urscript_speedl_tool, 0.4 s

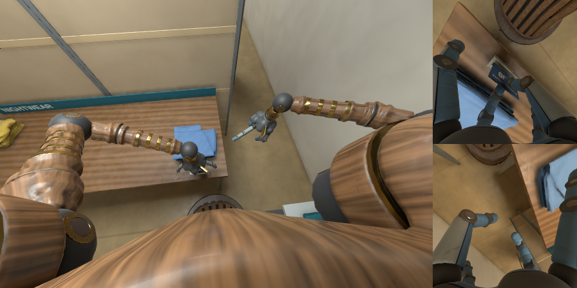R 226 741 445, -18 98 6, -40 -13 91, 50, tips 0 -35 179, 146 0 158, 0 35 179, -146 0 158. L -123 882 269, 0 100 0, 11 0 -99, 0, tips 0 9 178, 116 0 176, 0 -9 178, -117 0 176. Base. Camera 970, 0 89 45, 100 0 0

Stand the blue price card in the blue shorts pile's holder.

speedl(in_tool([0.000, 0.000, 0.000, 0.00, 0.00, 0.00]), a=5) # right
rq_move(190) # right
set_thumb([0.000, 0.000, 0.000]) # right
set_index([0.000, 0.000, 0.000]) # right
set_middle([0.000, 0.000, 0.000]) # right
set_ring([0.000, 0.000, 0.000]) # right
speedl(in_tool([-0.001, -0.001, 0.021, 0.00, 0.00, 0.00]), a=5) # left
rq_move(255) # left
set_thumb([0.000, 0.000, 0.000]) # left
set_index([0.000, 0.000, 0.000]) # left
set_middle([0.000, 0.000, 0.000]) # left
set_ring([0.000, 0.000, 0.000]) # left
set_base([0.000, 0.000, 0.000])
